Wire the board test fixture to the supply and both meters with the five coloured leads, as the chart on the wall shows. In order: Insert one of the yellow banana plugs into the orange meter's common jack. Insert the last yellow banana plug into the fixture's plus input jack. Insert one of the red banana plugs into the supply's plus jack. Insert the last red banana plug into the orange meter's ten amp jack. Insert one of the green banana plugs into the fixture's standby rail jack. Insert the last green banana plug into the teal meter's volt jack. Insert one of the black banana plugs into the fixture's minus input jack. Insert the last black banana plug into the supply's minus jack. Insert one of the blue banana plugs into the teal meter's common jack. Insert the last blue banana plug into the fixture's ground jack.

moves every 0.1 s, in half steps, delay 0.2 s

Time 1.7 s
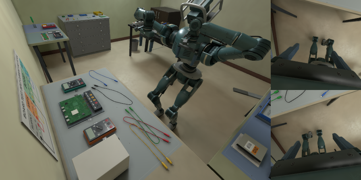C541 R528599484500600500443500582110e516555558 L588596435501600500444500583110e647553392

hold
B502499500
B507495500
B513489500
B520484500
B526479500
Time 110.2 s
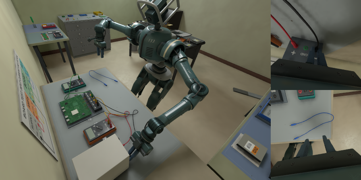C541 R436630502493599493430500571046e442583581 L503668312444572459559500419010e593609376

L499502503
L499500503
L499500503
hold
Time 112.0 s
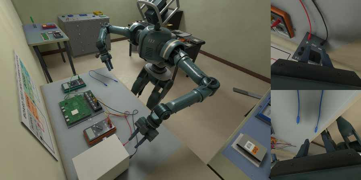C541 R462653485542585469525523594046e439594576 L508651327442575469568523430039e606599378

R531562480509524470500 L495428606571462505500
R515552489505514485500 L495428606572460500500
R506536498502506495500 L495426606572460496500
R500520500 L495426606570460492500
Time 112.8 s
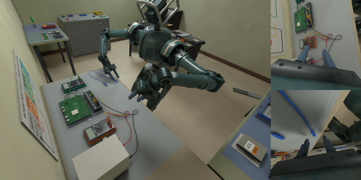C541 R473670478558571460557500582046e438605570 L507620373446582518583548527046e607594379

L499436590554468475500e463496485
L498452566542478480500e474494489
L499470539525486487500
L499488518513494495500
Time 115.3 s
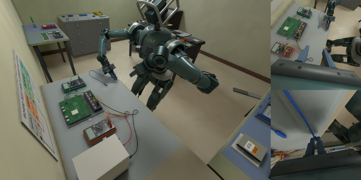C541 R471667477557572462554501584010e437605569 L507601399454576546571500570046e599593375

R395442477513492562500
R383450476517492567500
R379454475521490569500
R377460476523490570500e491442432
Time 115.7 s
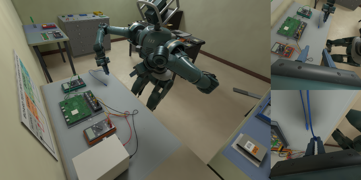C541 R451653473527591470547515587010e435592565 L507601399455576546571500570046e599593375

R377464476525490570500e496444428
R377468476529488568500
R377474476534488566500
R378480478536490565500
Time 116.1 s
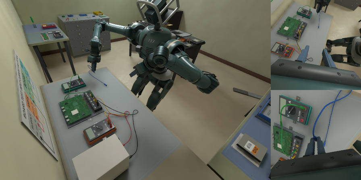C541 R425645468479597487530519593010e433580551 L507601399454576546571500570046e599593375

R389498480534492560500
R406518483530494550500
R441540490520496531500
R476556495510498513500
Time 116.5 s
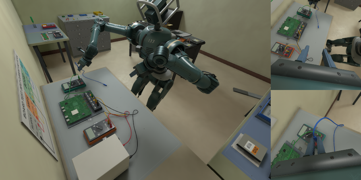C541 R397642463435575509518503598010e434576529 L507601399454576546571500570046e599593375

R496558500
R500550500
R501538502
R501530502
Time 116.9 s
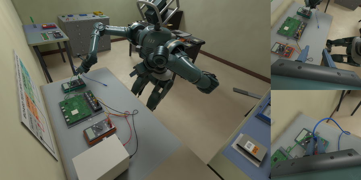C541 R394652462430571512517500599010e434581524 L507601399454576546571500570046e599593375

R502520499
R502512499
hold
hold
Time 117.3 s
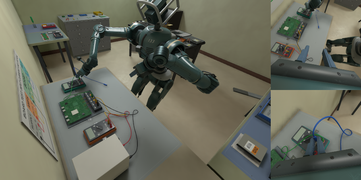C541 R394658462430571512517500599010e434585523 L507601399454576546571500570046e599593375

hold
R511504500
R522510500
R526512500
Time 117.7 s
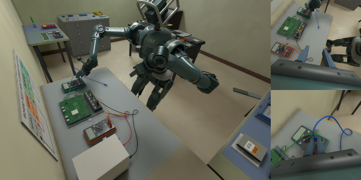C541 R394658462430571512517500599010e434585523 L507601399455576546571500570046e599593375

R524512501
R515512500502500499500
R504512500
R496512502
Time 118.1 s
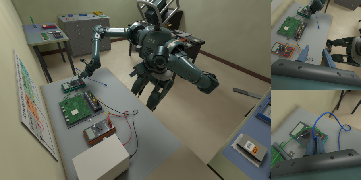C541 R400661462430571512517500599010e434586522 L507601399454576546571500570046e599593375

R494512500
R497510499
R500512500
R498520501
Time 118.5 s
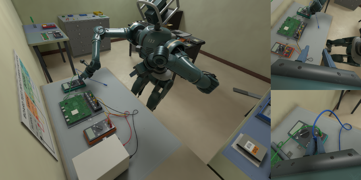C541 R399663462430571512517500599010e435588521 L507601399454576546571500570046e599593375

R499522503
R499524503
R499528503
R499524503
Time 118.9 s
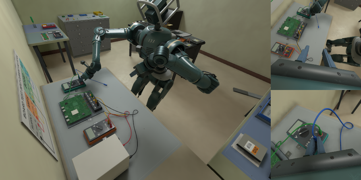C541 R399666462430570512517500599010e435589521 L508601399454576546571501570046e599593375

hold
hold
R499516503
R499510503
R499504503
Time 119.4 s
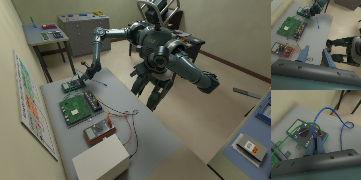C541 R399666462429570512517500599010e435590520 L508601399454576546571501570046e599593375

R498498501
hold
hold
R499498503501500502510
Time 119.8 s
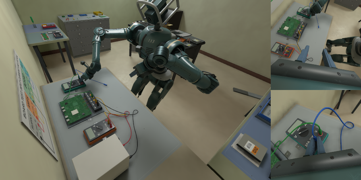C541 R399666462431571512517499599010e435589521 L507601399455576546571500570046e599593375

R499500503501500502508
R500502500
R501500497
R507490497
